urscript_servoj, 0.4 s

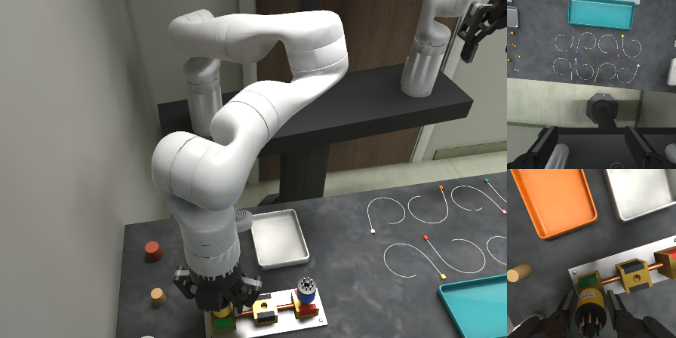R joints 24 72 85 69 109 -92 -158, 654 -401 70, 0 0 -100, 40 92 0, 43. L joints 23 15 -3 80 1 86 155, 441 152 320, 0 0 -100, 0 -100 0, 85. Camera 974 -413 691, -69 16 -71, 25 97 -2
servoj([0.4117, 1.2483, 1.4869, 1.2035, 1.9045, -1.6129, -2.7638]) # right
rq_move(125) # right
servoj([0.3976, 0.2566, -0.0484, 1.3885, 0.0117, 1.4956, 2.6965]) # left
rq_move(0) # left

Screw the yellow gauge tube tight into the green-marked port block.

servoj([0.4083, 1.2375, 1.4648, 1.1997, 1.9232, -1.5977, -2.3591]) # right
